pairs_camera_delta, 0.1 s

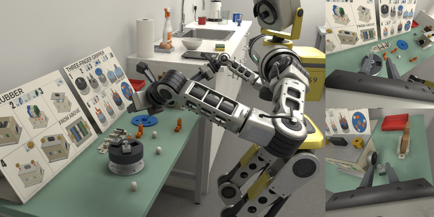R 151 -141 1687, -82 55 15, -9 -39 92, 35. L -77 -3 960, -48 26 84, 81 -22 54, 37. Base. Camera 603, 1 -92 -39

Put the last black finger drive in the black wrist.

R: position x=-9 y=+16 z=+5 | L: position x=+0 y=+0 z=+0 | base forward=+0 left=+0 turn_left=+0.0
